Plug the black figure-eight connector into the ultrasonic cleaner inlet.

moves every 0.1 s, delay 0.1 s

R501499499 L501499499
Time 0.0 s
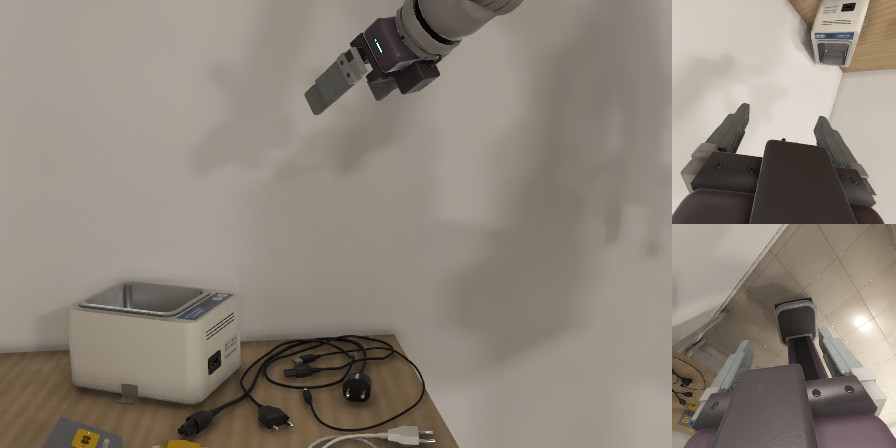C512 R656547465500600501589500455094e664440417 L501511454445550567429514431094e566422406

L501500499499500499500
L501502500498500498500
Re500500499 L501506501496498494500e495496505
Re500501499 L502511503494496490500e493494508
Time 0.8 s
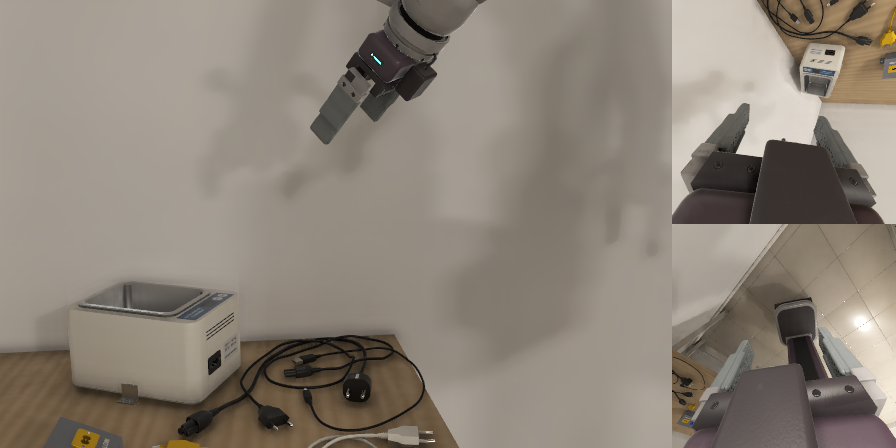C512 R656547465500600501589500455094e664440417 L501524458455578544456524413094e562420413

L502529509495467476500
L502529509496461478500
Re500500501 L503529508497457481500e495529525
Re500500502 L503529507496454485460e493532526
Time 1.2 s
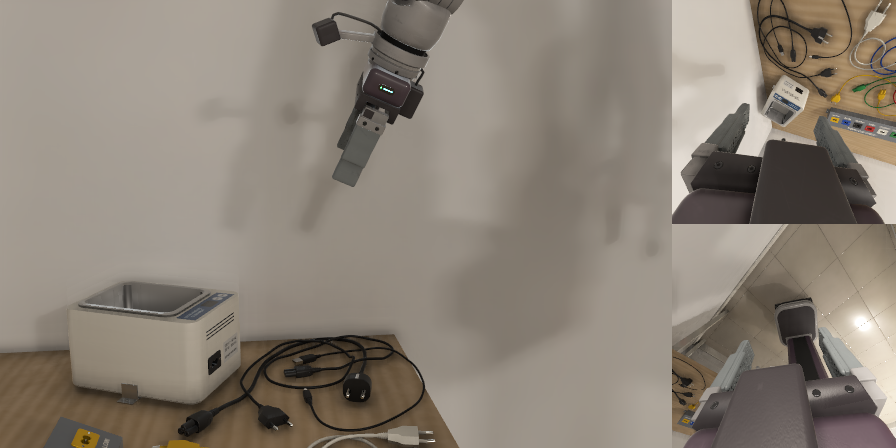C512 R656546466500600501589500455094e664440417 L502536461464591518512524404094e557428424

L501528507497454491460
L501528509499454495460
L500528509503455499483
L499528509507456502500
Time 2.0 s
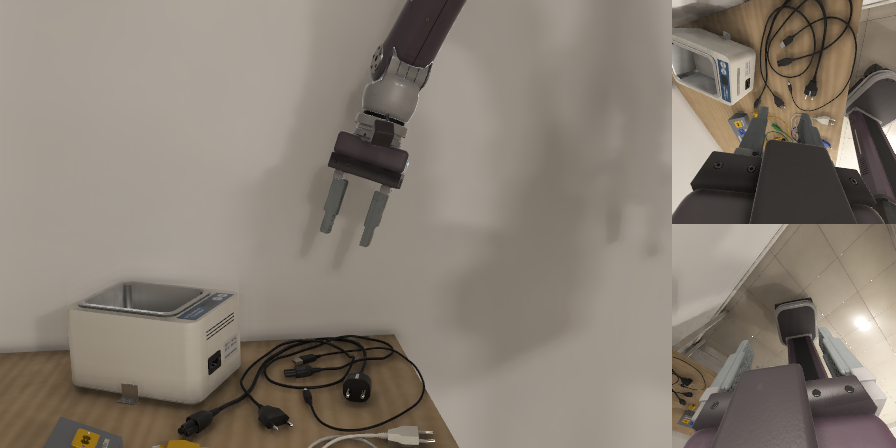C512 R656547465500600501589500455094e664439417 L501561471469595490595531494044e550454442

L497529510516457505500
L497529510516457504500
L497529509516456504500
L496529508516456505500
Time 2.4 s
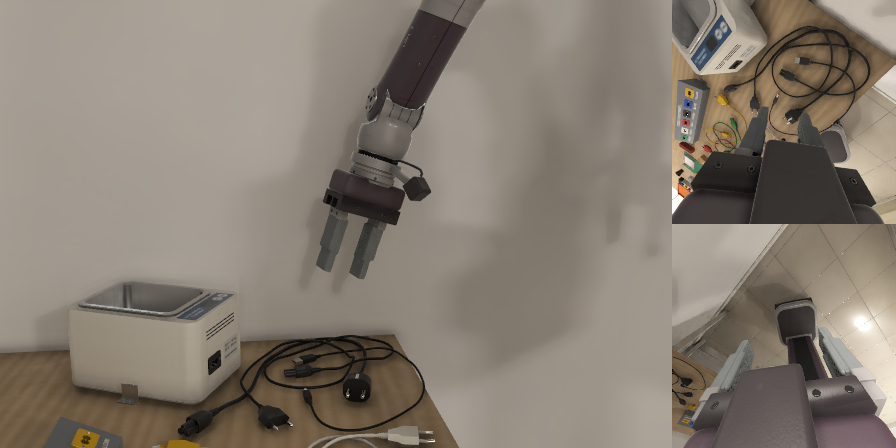C512 R656547465500600501589500455094e664439417 L499574475469595490574530559044e548468446

L496529507516456505500
L495528506517456505500
L495526503516459504500
L494523501514462504500
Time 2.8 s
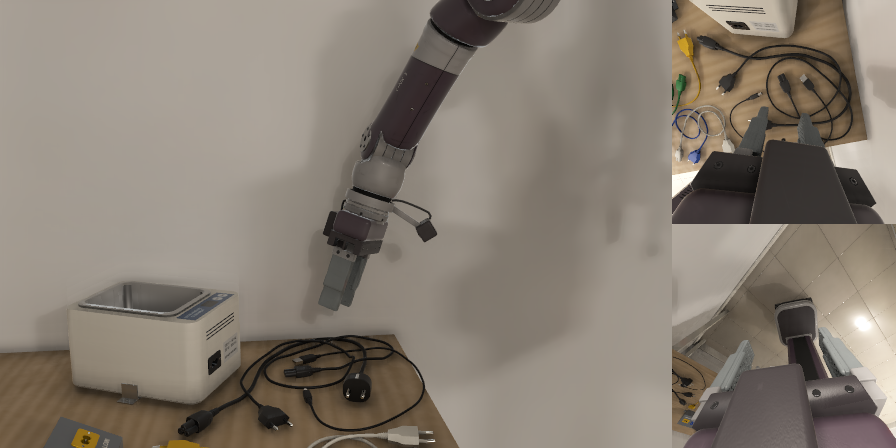C512 R656547465500600501589500455094e664439417 L497587478469595491520516597044e547482447

L494519500512468503500
L496515500510475503500
L497510499507482502500
L498505498504488501500
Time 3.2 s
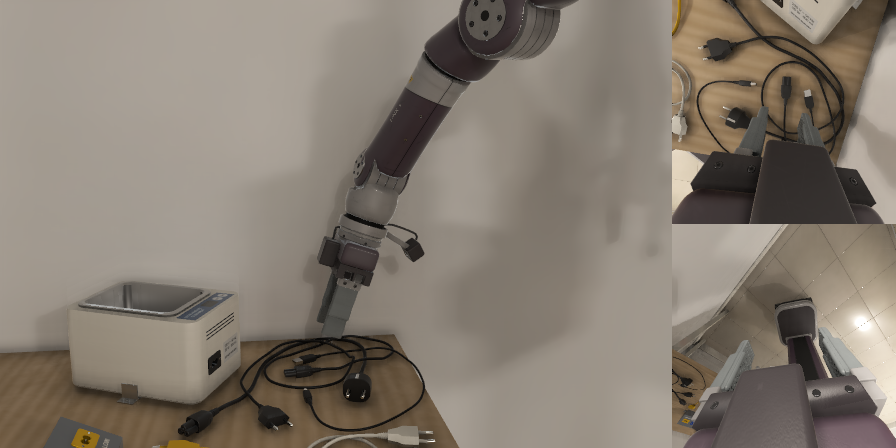C512 R656547465500600501589500455094e664439417 L495594479469595491480502598044e546490447

L499502498503494501500
L500500499
hold
L500498499500500500500
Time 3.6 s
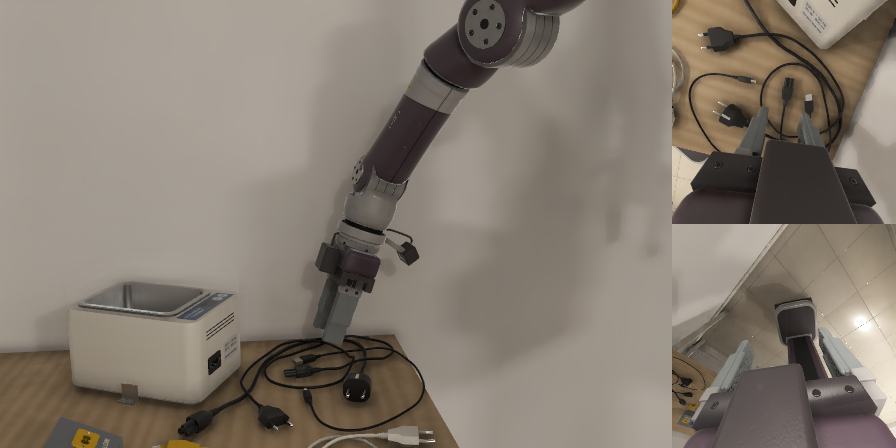C512 R656547465500600501589500455094e664439417 L495595479468595492475500597044e546491447

hold
L501499499500500500490
L499501498500500499500
L496504498500500498500
L493510498501500497500
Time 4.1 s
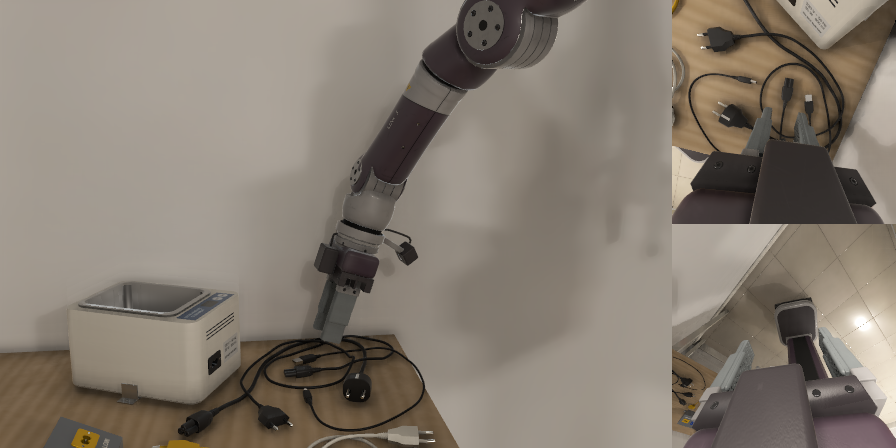C512 R656547465500600501589500455094e664439417 L494596478470595491475501597034e545492447

L490516497502500496500
L490520497502500495500
L493522497502500495500
Re499501501 L496519498e495524497
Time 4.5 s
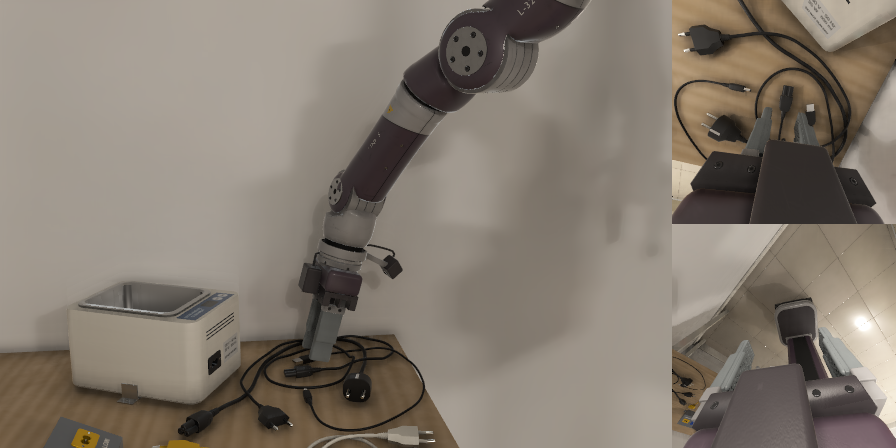C512 R656547465500600501589500455094e664439417 L490605478477597493474501597034e540501447

L499513498501500499500
L500507498
L500503499
hold
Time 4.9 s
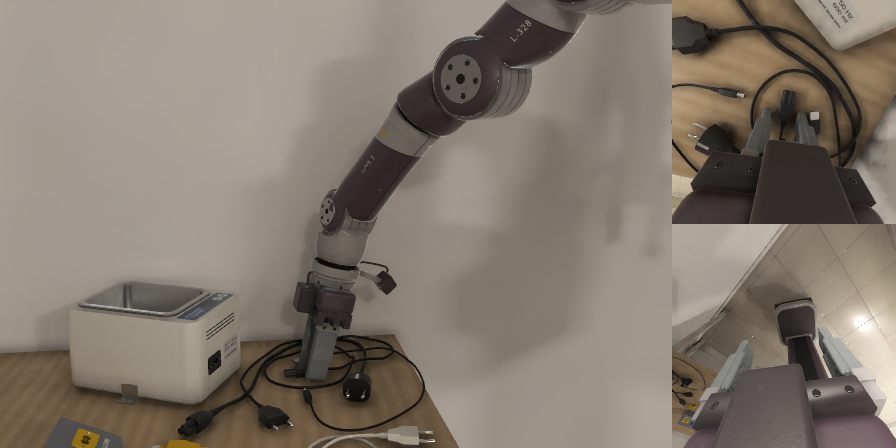C512 R656547465500600501589500455094e664439417 L490609478478597494474500597034e540506446

hold
L501499499500500500466
hold
hold
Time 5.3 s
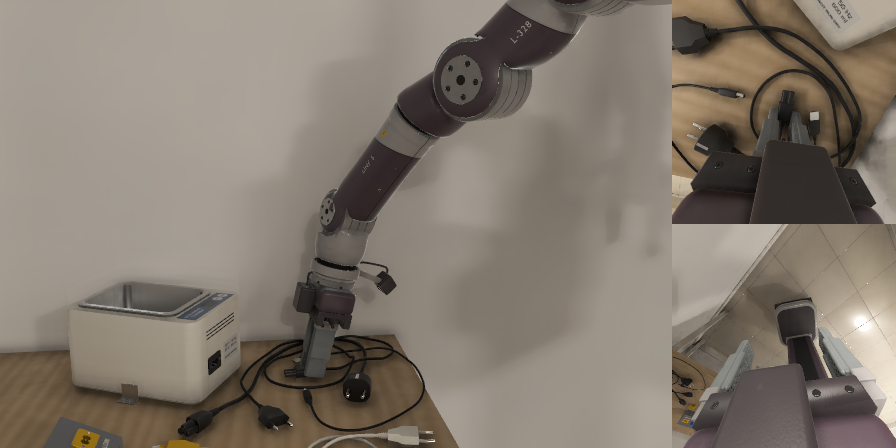C512 R656547465500600501589500455094e664439417 L490609478478597494474501597018e540506446

hold
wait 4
L500496498
L500493497
L498488493500503500500
